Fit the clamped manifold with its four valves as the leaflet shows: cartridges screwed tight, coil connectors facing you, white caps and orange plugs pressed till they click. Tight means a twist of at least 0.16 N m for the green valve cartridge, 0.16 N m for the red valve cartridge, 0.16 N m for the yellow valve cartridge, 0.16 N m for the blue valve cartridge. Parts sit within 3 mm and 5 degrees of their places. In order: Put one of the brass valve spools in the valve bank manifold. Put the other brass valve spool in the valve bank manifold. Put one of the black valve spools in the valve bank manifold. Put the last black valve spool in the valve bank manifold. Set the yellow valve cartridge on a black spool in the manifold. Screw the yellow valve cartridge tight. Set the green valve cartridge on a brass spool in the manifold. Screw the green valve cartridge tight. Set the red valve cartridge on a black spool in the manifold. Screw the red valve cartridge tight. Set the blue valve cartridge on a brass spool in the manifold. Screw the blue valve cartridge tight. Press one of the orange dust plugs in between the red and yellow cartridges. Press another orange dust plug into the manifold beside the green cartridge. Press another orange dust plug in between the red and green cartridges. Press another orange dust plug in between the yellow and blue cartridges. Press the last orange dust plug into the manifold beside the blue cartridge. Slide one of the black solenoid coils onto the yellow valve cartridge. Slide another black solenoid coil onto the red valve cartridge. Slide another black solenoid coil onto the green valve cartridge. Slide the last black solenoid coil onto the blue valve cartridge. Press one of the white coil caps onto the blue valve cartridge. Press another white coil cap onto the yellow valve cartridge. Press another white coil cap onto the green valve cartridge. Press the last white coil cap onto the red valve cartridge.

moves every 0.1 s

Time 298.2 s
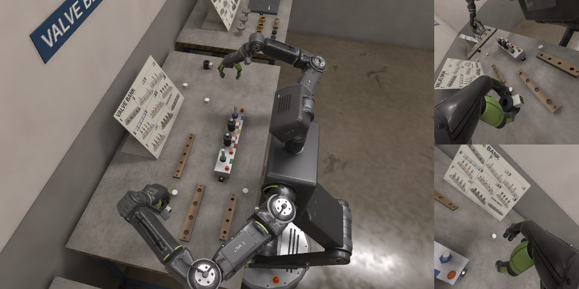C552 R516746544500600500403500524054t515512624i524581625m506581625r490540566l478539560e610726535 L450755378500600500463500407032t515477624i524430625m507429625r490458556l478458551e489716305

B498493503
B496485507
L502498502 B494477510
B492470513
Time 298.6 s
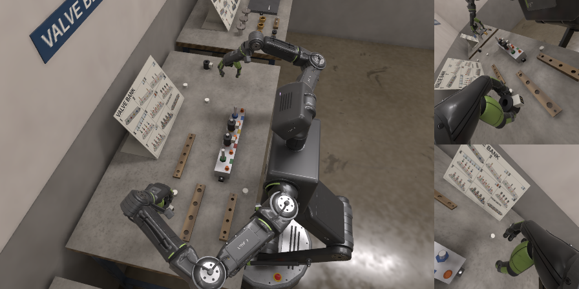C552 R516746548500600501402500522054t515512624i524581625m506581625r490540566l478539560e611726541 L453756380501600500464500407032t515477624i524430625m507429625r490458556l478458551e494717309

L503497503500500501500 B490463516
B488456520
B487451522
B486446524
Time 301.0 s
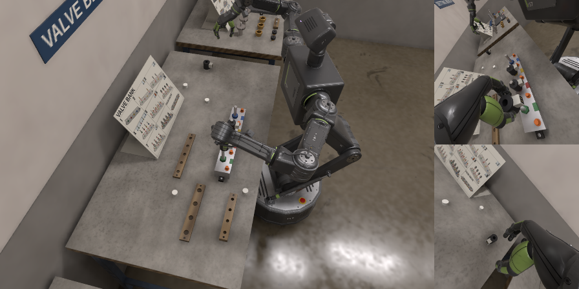C552 R511746628500600500401500488054t515512624i524581625m506581625r490540566l478539560e602726653 L508755449500600500498500400032t515477624i524430625m507429625r490458556l478458551e571717395

L500508501500503500500
L500510500500503500500
L501508499
L501505499
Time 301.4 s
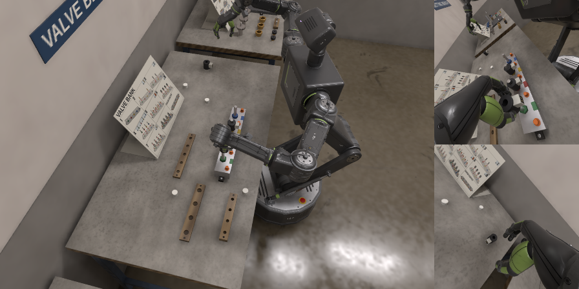C552 R511746629500600500401500488054t515512624i524581625m506581625r490540566l478539560e603726654 L508760450500600500494500400032t516477624i524430625m507429625r490457556l478458551e570718396

hold
hold
hold
L500499501501500499500
L499500502
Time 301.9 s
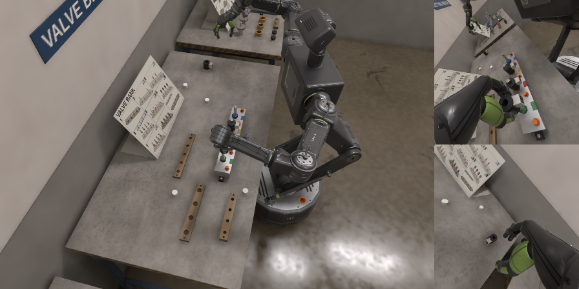C552 R511746629500600500401500488054t515512624i524581625m506581625r490540566l478539560e603726654 L508760450500600501494501400032t516477624i524430625m507430625r490457556l478458551e570719396

L498501503501500498500
L499501503
L500501502501500499500
L500501501
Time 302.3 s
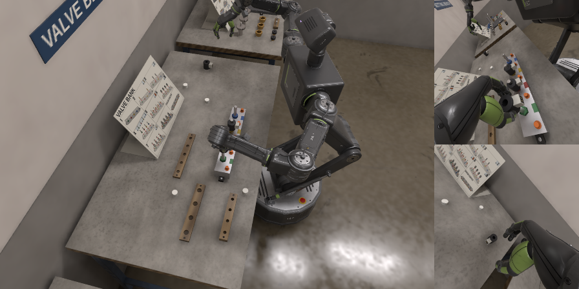C552 R511746629500600500401500488054t515512624i524581625m506581625r490540566l478539560e603726654 L507761451503600502494502400032t516477624i524430625m507430625r490457556l478458551e569719396

L499502500
L499503500
L501504500
L501503499
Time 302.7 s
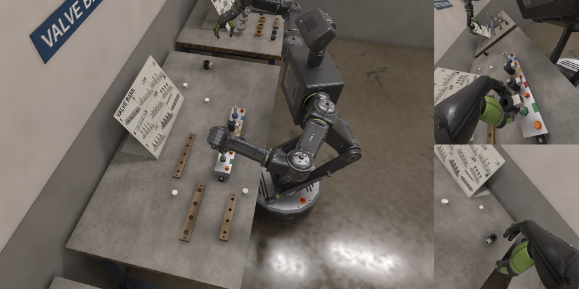C552 R511746629500600500401500488054t515512624i524581625m506581625r490540566l478539560e603726654 L507763451503600502494502400032t516477624i524430625m507430625r490457556l478458551e568720397

hold
hold
hold
L501503500
L501509500
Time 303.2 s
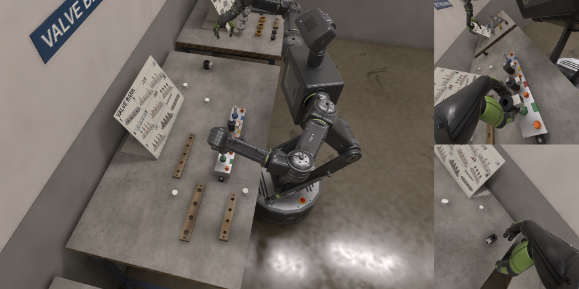C552 R511746629500600500401500488054t515512624i524581625m506581625r490540566l478539560e603726654 L507764451503600502494502400032t516477624i524430625m507430625r490457556l478458551e568720396

L501516499
L501521500
L501522500t501478494e501506499
L501520500e502503499
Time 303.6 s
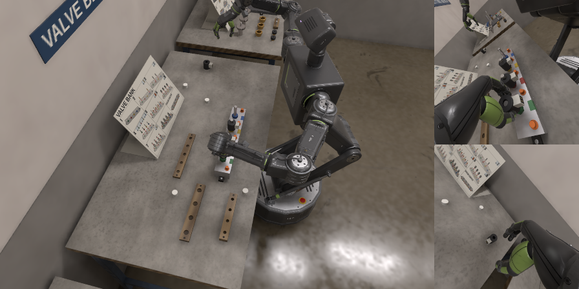C552 R511746629500600500401500488054t515512624i524581625m506581625r490540566l478539560e603726654 L507773451503600502494502400032t516477624i524430625m507430625r490457556l478458551e568723396

L501515500
L500508500
L500503499
L501501499
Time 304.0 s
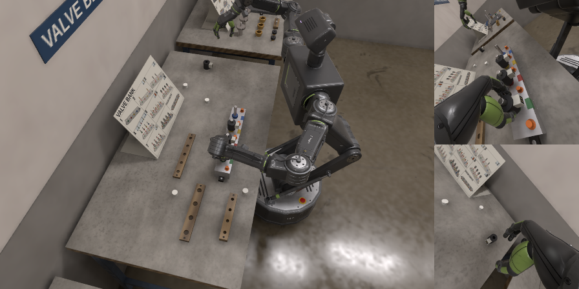C552 R511746629500600500401500488054t515512624i524581625m506581625r490540566l478539560e602726654 L507777451503600502494502400032t516477624i524430625m507430625r490457556l478458551e568724396

hold
hold
R495506499500496500500t500497500i499503500m500503500 Lt501489498i499506499m500505499
R488515498500490500500 L500500499t499500500i500501500m500501500
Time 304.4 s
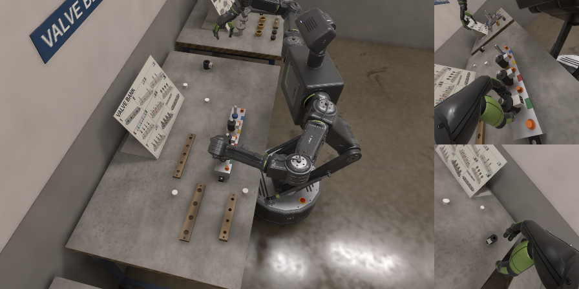C552 R510748629500600500401500484057t515511624i524583625m507583625r490540566l478539560e602726654 L507777451502600502494502400033t516478624i524430626m507429625r490457556l478458551e568724396

R481524498500482500500 Lt500502500i500498500m500498500
R476529498501475500500i500501500 Lt500504500i500496500m500496500
R475530497501471500500 Lt500509500i500489500m500489500r500501502l500501501
R476529497500470500500 L501498500t500509500i500489500m500490500r500500504l501503503
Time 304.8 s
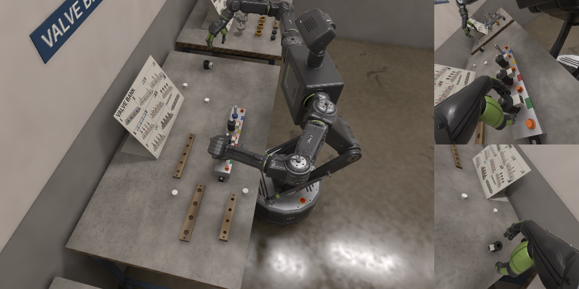C552 R500761628500600500415500448060t515509624i523584625m507584625r490540566l478539560e593727654 L507778451503600502494502400048t515484625i524422626m507421625r490458557l478458551e568724396

R476530498500469500500 L501489500t500506500i499493500m500494500r500501504l501502506
R477530498501470501500 L502478498500498500500t500502500i499499500m500499500r500503504l500501503
R478531497501472501500 L504466493500491500500r500502504l500500502
R480530497501476500500 L508460487500484501500r500501505l500500502
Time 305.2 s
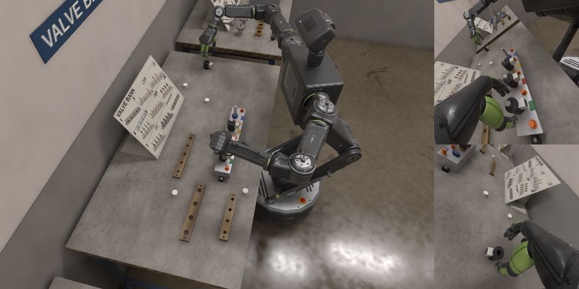C552 R489775627500600500445500417060t515509624i523584625m507584625r490540566l478539560e576729653 L508767450502600502503502400055t515488625i523419626m507418625r490460563l478460556e571722395

R487524498501483500500 L515467477500477501500
R494516499500491501500 L520478468500473500500
R499507499500497501500 L521485464500470500500r500500501l501500502e550502486
L520488465500470500500
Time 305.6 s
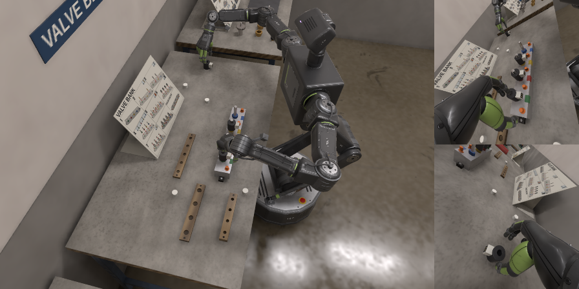C552 R486781627500600500455500411060t515509624i523584625m507584625r490540566l478539560e568731650 L515757436501600502544502410055t515488625i523419626m507418625r490460566l479460558e590721389

L519489467499470500500
L518490468499469500500
R500499500 L518489469499469500500
L519489469500469500500
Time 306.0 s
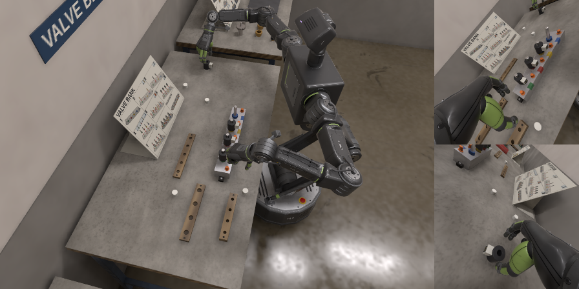C552 R486781627500600500455500411060t515509624i523584625m507584625r490540566l478539560e568731650 L523753422500600502579501439055t515488625i523419626m507418625r490460566l479460559e608726387

L519489468500469500500
L519489467499469499500
L519489466499470499500
L519489466500471500500
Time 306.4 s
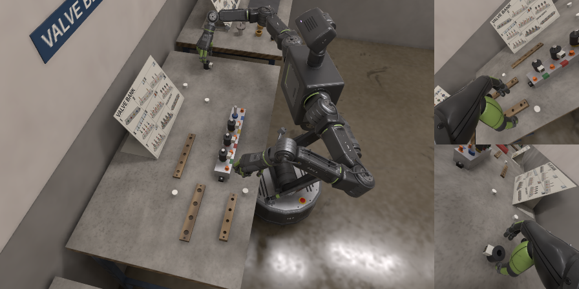C552 R486781627500600500455500411060t515509624i523584625m507584625r490540566l478539560e568731650 L531749408499600501598501481055t515488625i523419626m507418625r490460566l479460559e620731388

L520489465500473500500e515511505
L519490467499477499500
L514497475499484499500
L509505485500492499500
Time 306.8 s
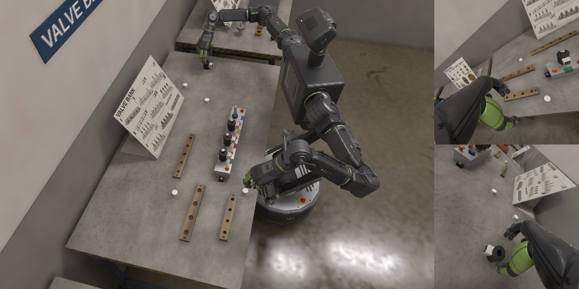C552 R486781627500600500455500411060t515509624i523584625m507584625r490540566l478539560e568730650 L538746396500600501599500511055t515488625i523419626m507418625r490460566l479460559e627735390

L503504494500497500500
hold
L500500500
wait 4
R500499499 L499499501
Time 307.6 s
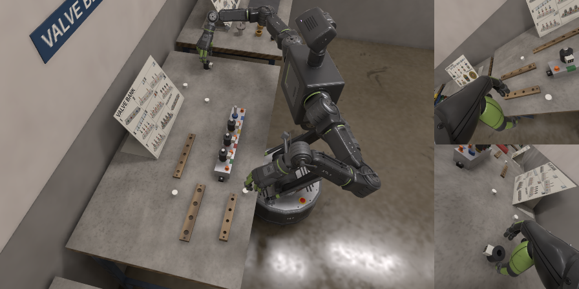C552 R486781627500600500455500411060t515509624i523584625m507584625r490540566l478539560e568730650 L539747395500600500599500512055t515488625i523419626m507418625r490460566l479460559e628736390

hold
hold
hold
R500505502t500506500i500495500m500495500
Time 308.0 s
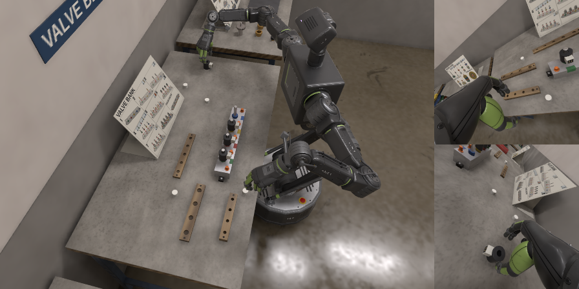C552 R486781627500600500455500411060t515509624i523584625m507584625r490540566l478539560e568730650 L538747395500600500599500512055t515488625i523419626m507418625r490460566l479460559e628736390

R499512504500502500500
R499520504500504500500i500495500m500495500
R499524503500505500500t500504500i500495500m500495500
R500520502500504500500t500504500i500495500m500495500
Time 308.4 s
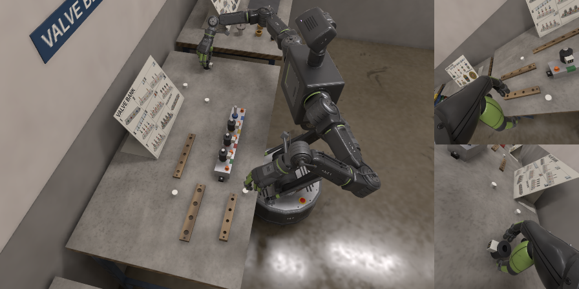C552 R486790628500600500450500413046t515516624i523577625m506577625r490540566l478539560e569732650 L538747395500600500599500512055t515488625i523419626m507418625r490460566l479460559e628736390

R500514501500502500500i500495500m500495500
R500506500t500504500i500495500m500495500
Rt500504500i500495500m500495500
Rt500504500i500495500m500494500
